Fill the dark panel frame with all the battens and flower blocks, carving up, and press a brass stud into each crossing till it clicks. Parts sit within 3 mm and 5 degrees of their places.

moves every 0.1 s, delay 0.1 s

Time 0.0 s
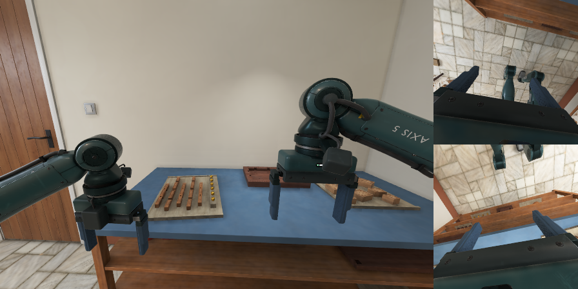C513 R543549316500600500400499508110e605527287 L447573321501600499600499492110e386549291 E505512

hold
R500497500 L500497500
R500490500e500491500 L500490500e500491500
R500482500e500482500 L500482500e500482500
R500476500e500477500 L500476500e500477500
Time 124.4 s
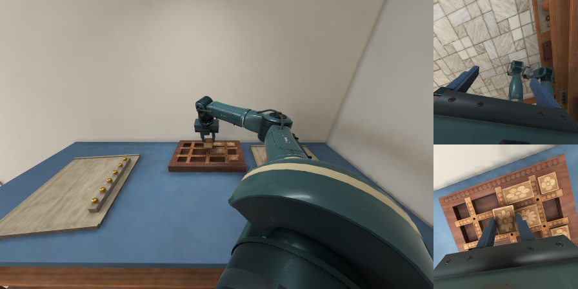C530 R487593426502594534600500493042e542545357 L405583209500600500555500584110e405543136 E443530

R446501494501497500500e457499502
R456503495501497500500
R470504496
R481505497500499501500
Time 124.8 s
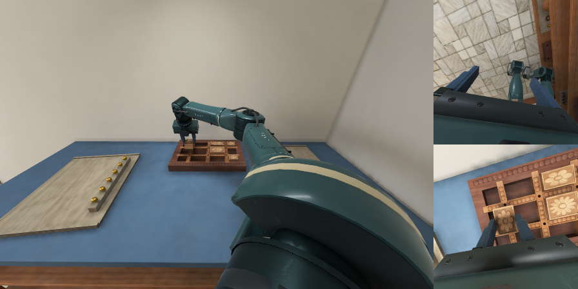C530 R464593423501594534600500498042e524544358 L405582209500600500555500584110e405543136 E443530

R491506499500499501500
R497506500
R500505500
R501505500
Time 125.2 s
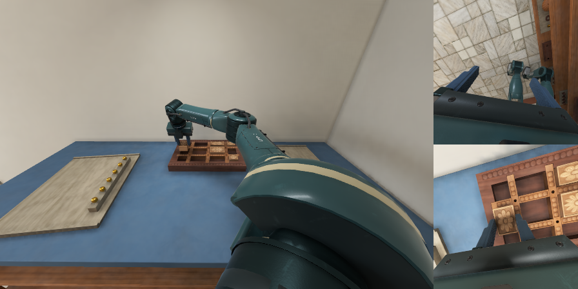C530 R459595422500594534600500499042e520545358 L405582209500600500555500584110e405543136 E443530

hold
hold
hold
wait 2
R499504501
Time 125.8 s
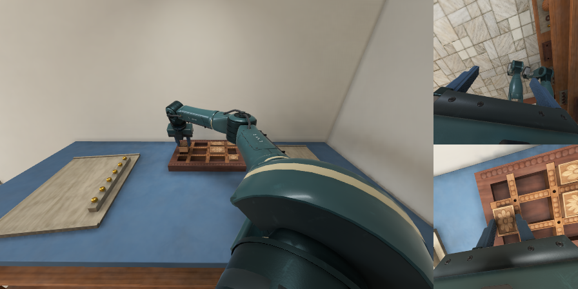C530 R459597422500594534600500499042e520546358 L405582209500600500555500584110e405543136 E443530

R499509502
R499512501
R500512500
R500512500
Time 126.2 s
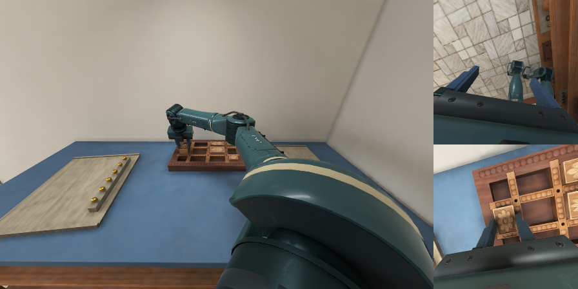C530 R459601423500594534600500499042e519547358 L405582209500600500555500584110e405543136 E443530

R500512500
R500508500
hold
hold
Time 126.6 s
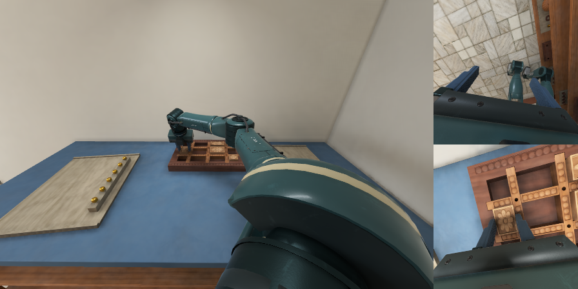C530 R459605423500594534600500499042e519548358 L405582209500600500555500584110e405543136 E443530

R499501500500500500510
R499501500500500500508
hold
hold
R501493500
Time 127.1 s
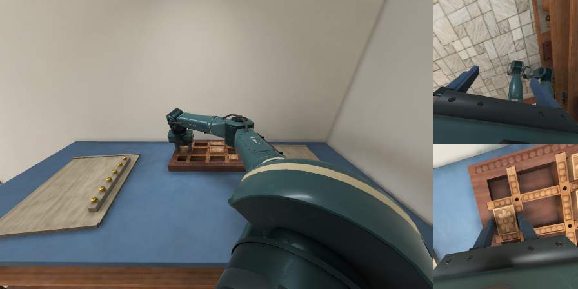C530 R459605423500594534600500499050e519549358 L405582209500600500555500584110e405543136 E443530

R500483500
R506478498499500500535
R517481495
R534486492497502500500
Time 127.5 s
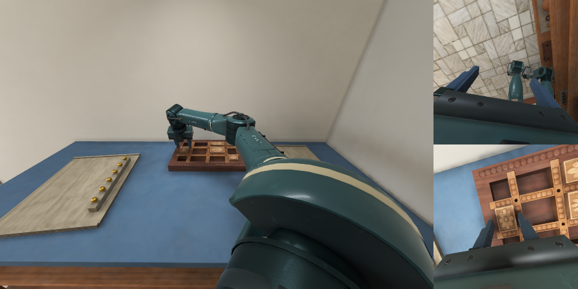C530 R460599423500594534600500499055e520546358 L405582209500600500555500584110e405543136 E443530

R550489487496503500500
R560492483495503500500
R564494482494504500500
R565496482494504500500
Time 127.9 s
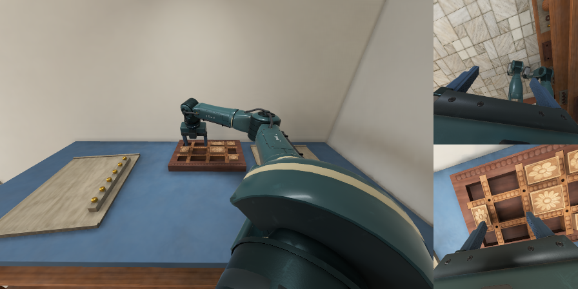C530 R479594417501596530600501496085e540545357 L405582209500600500555500584110e405543136 E443530

R565498481494504500500
R565498481494503500500
R565499482494503500500
R565500482494504500500
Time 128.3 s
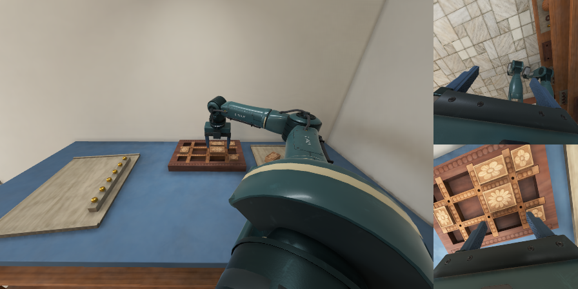C530 R506593409502598522600501491085e564543349 L405582209500600500555500584110e405543136 E443530

R565500482494504500500e542498470
R565500481494504500500e538501468
R564501481494504501500e534501467
R564503482494504501500e530499466
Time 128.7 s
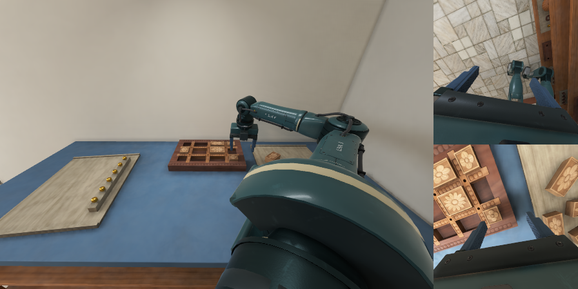C530 R534592402502599514599500485085e582542336 L405582209500600500555500584110e405543136 E443530

R564503482495503500500e526498467
R563504482495503500500e522500469
R561505483495504501500e518499471
R555506485495504501500e513501478
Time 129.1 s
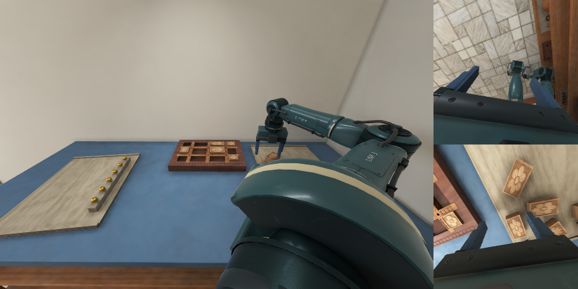C530 R561594394501600506598500480085e593542322 L405582209500600500555500584110e405543136 E443530

R546507487496503500500
R531508491497501500500
R517509496
R507508499499501500500
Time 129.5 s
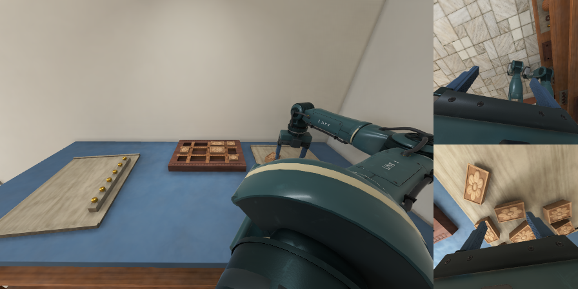C530 R581597388500600500597500476085e598542314 L405582209500600500555500584110e405543136 E443530

R502504500500501500500
hold
hold
hold
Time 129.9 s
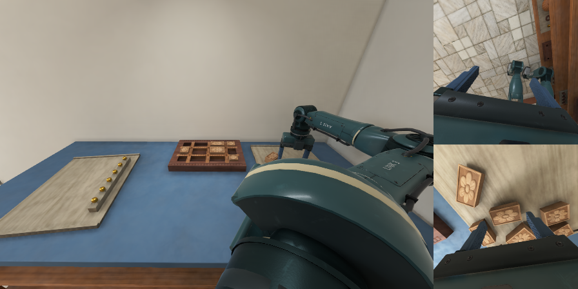C530 R583599388500600500597500475085e598542313 L405582209500600500555500584110e405543136 E443530

hold
R499505499500499500500
R499510498500498500500
R499515498
R499517499
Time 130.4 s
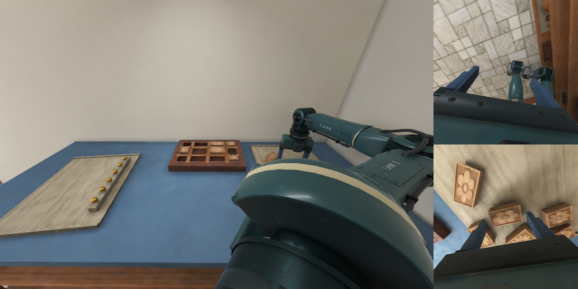C530 R583602387500600500597500477085e598542313 L405582209500600500555500584110e405543136 E443530

R499515500
R500510500
R500504500
R500501500
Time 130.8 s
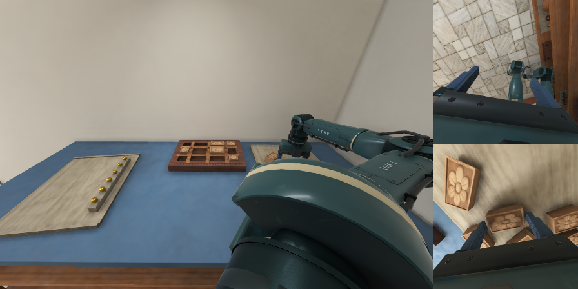C530 R583607387500600500597500477085e598543313 L405582209500600500555500584110e405543136 E443530

hold
R500500500500500500480
hold
hold
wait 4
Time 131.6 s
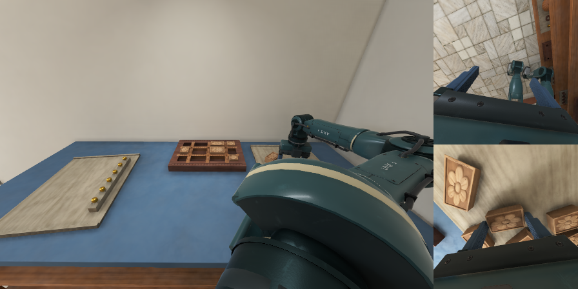C530 R583607387500600500597500477075e598543313 L405582209500600500555500584110e405543136 E443530

hold
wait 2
R500491500e501501499
R500481500e501500499
R500473500
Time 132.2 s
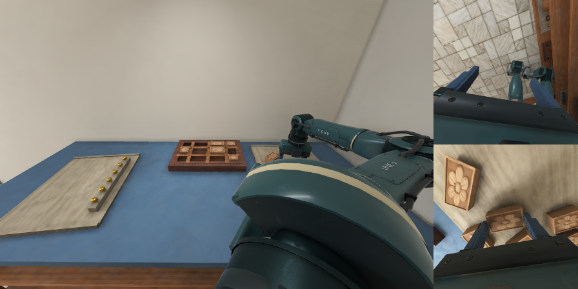C530 R583606387500600500597500477074e598543313 L405582209500600500555500584110e405543136 E443530

R498471500
R488479502500499500500
R475488504500498500500
R457494508500497500500e490501520
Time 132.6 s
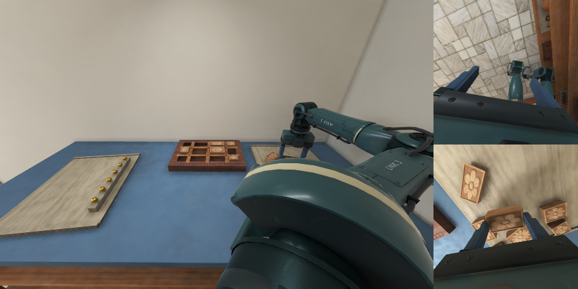C530 R581595387500600500597500477074e598541313 L405582209500600500555500584110e405543136 E443530

R443496510499497500500e485503527
R435497511500496500500e480503533
R434498511500496500500
R434499511500496500500
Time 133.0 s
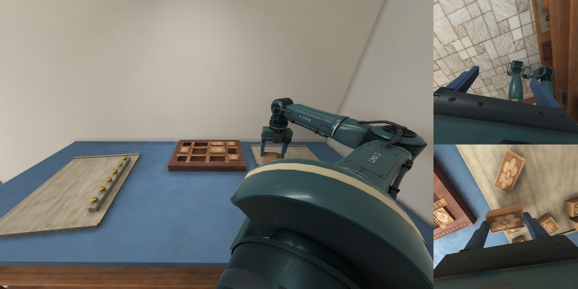C530 R558593391500600500598500482074e592542324 L405582209500600500555500584110e405543136 E443530

R434499512500496500500
R434499512500496501500
R434500511500496501500
R434500511501496500500
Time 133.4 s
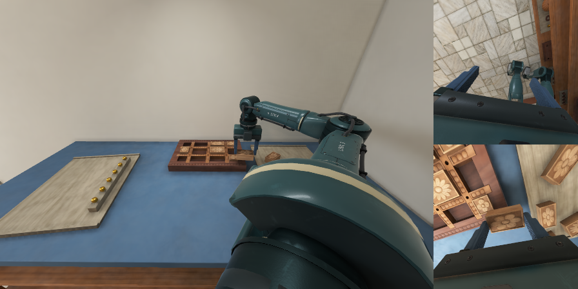C530 R530593396500600499599500488074e579542339 L405582209500600500555500584110e405543136 E443530

R434501512501496500500
R434501512500496500500
R436501511500496500500e446502523
R443502510501496501500e451499517
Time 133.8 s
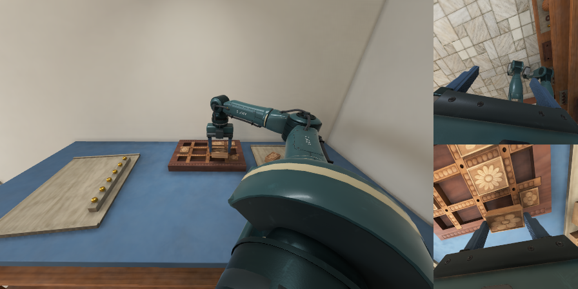C530 R501593401500600499600500494074e558544352 L405582209500600500555500584110e405543136 E443530

R452502509501497501500
R467504506500498500500
R480505504500498500500
R491506502
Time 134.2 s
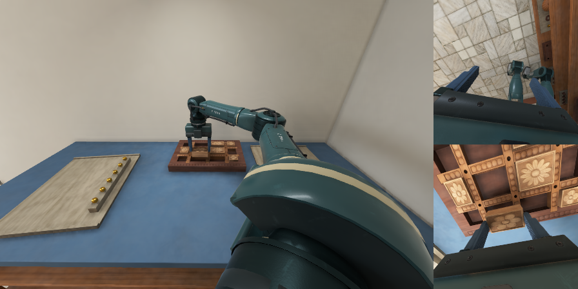C530 R480595405500600499600500499074e539544358 L405582209500600500555500584110e405543136 E443530

R497506501
R500506500
R501505500
hold
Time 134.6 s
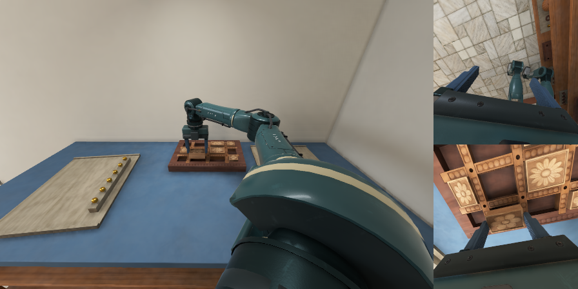C530 R478597406500600499600500500074e537545358 L405582209500600500555500584110e405543136 E443530

hold
hold
R500500500
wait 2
R500504500
R500509500500501500500
R500511500
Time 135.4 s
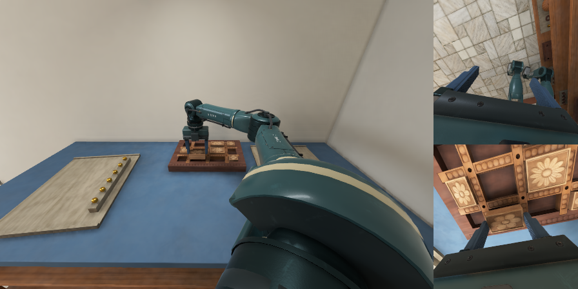C530 R478599406500600500600500500074e537546358 L405582209500600500555500584110e405543136 E443530

R500511499
R500512500
R500513500
R500508500
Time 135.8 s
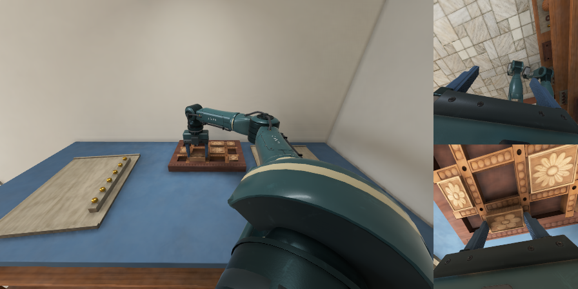C530 R478604406500600500600500499074e537547358 L405582209500600500555500584110e405543136 E443530

hold
R500500500
hold
R500500500500500500510
R500500500500500500508
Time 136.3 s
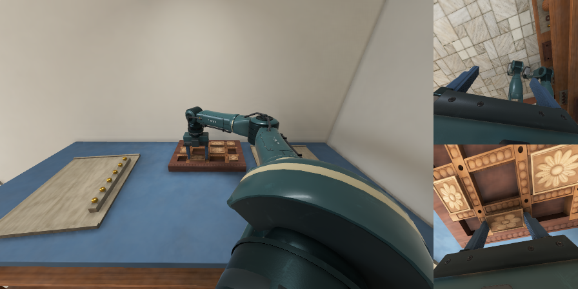C530 R478606405500600500600500499074e537548358 L405582209500600500555500584110e405543136 E443530

hold
hold
R500498500
R500489500
R501478499
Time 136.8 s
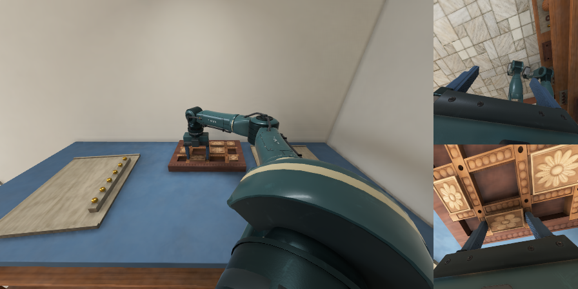C530 R478606405500600499600500499082e537548358 L405582209500600500555500584110e405543136 E443530

R510473494501499500500
R522474487500498500471
R537479478500498500500
R549484471500498500500
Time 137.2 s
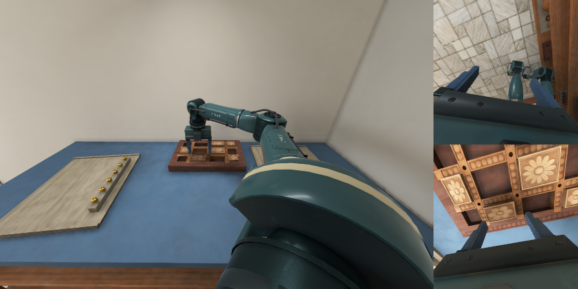C530 R483596403500600500600500500080e543545357 L405582209500600500555500584110e405543136 E443530

R555489468500497500500
R556492466499497500500
R556495466499497500500e555498468
R557497466499496500500e552501463
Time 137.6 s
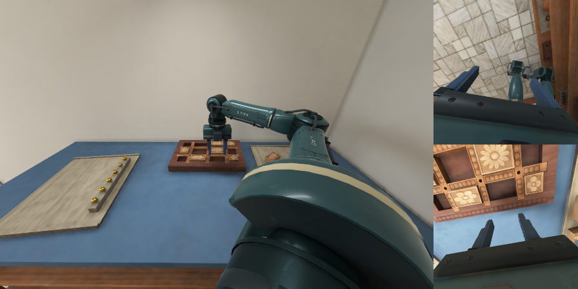C530 R504590390500600501600500504053e568543347 L405582209500600500555500584110e405543136 E443530

R557500466499496499500e548500457
R556501466499497499500e544501454
R556503466499497500500
R556505466499497500500
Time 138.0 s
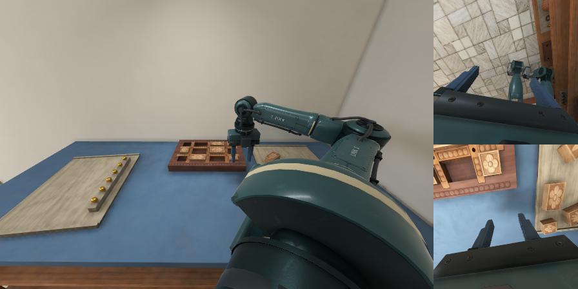C530 R529589375500600501600500509053e588542329 L405582209500600500555500584110e405543136 E443530

R555508467499497500500e530501442
R551511469499497500500e524504443
R542514474499497500500e517504452
R532516481e510502464
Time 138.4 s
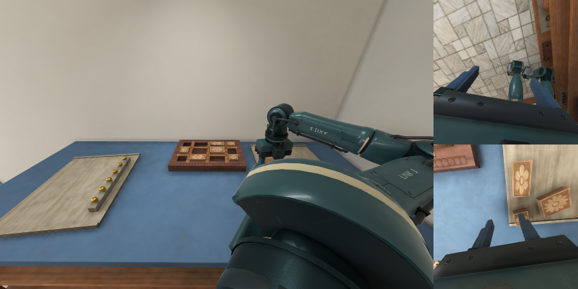C530 R552592361499600500599500513053e602543304 L405582209500600500555500584110e405543136 E443530

R518514489e504503480 Le501497499
R508512495
R502507499
hold
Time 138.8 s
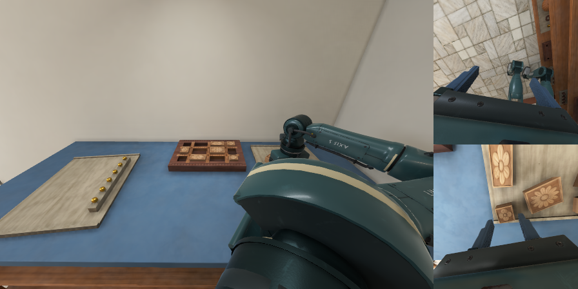C530 R561598356500600500599500515053e604545293 L405582209500600500555500584110e405542136 E443530

hold
hold
hold
R499505500500499500500
R498511499
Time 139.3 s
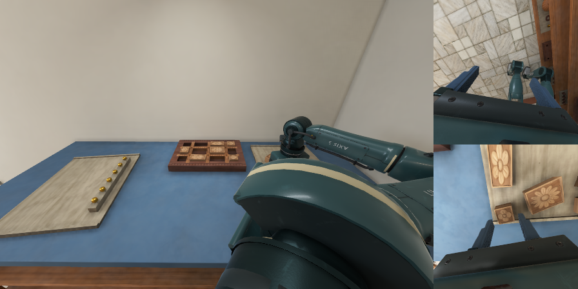C530 R561599356500600500599500515053e604545293 L405582209500600500555500584110e405542136 E443530

R498515499
R499517499
R499515500
R500510500
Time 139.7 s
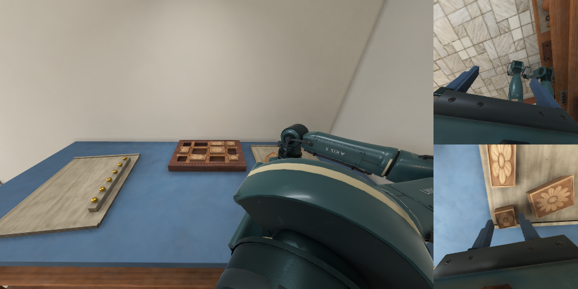C530 R560606355500600500599500516053e604545293 L405582209500600500555500584110e405542136 E443530

R500504500
R500501500
hold
R500500500500500500480
hold
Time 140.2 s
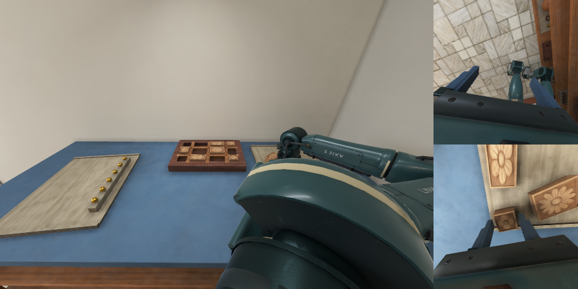C530 R560608355500600500599500516053e604545294 L405582209500600500555500584110e405542136 E443530

hold
hold
hold
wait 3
R500491500e500503499
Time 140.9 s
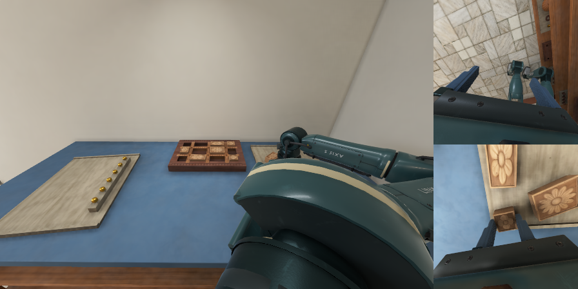C530 R560608355500600500599500516042e604545294 L405582209500600500555500584110e405542136 E443530

R500481500
R500474500
R499472500
R490479505
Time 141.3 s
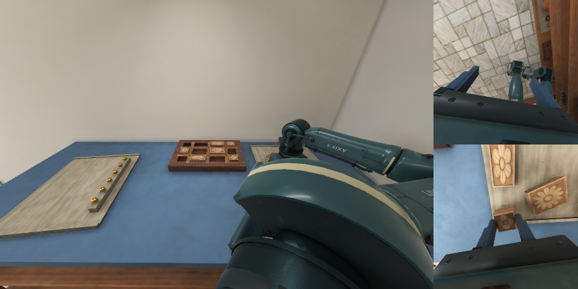C530 R560599355500600500599500516042e604545293 L405582209500600500555500584110e405542136 E443530

R478489511500501500500e494500526
R463495519500502500500e489501542
R451496525500503500500e482499554
R444497527e474498559
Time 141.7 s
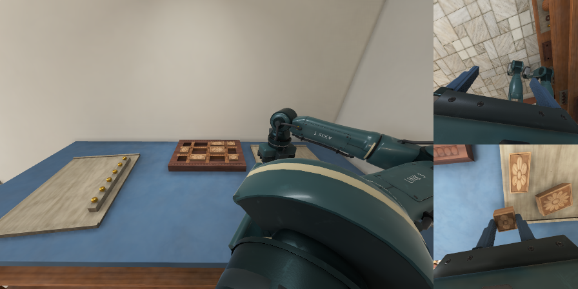C530 R548594361500600500599500514042e602543303 L405582209500600500555500584110e405542136 E443530

R442498528501502500500e468499558
R442499529501503500500e463499554
R443499529500503500500e459500551
R442499529500503501500
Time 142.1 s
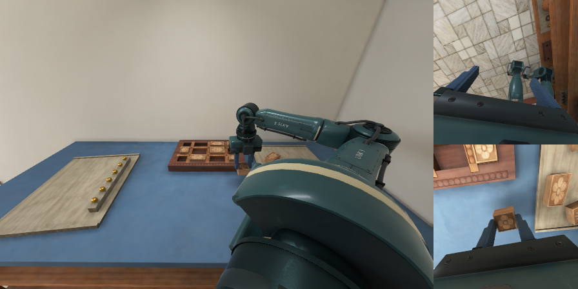C530 R524593373501600500600500510042e589543329 L405582209500600500555500584110e405542136 E443530

R442499529501503501500
R442499528
R442500529501502500500
R442501529501503500500
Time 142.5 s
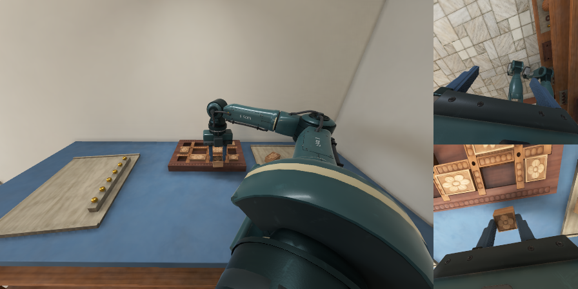C530 R499593385500600499600500506042e568543347 L405582209500600500555500584110e405542136 E443530

R442501529501503501500
R443501529501503501500e438499517
R445501528501502500500e436498511
R453501525501502500500e441498506
